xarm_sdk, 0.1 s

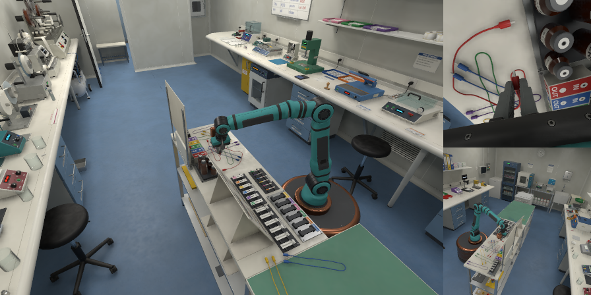R 715 -225 98, 0 -22 -98, 100 0 0, 10. Camera 1104 882 981, -28 -76 -59, -94 35 -1
arm.set_servo_cartesian([715.1, -224.9, 98.2, -180.0, 12.6, 89.8])
arm.set_gripper_position(80)

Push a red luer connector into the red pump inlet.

arm.set_servo_cartesian([717.6, -232.5, 104.5, -180.3, 19.2, 109.7])
arm.set_gripper_position(3)
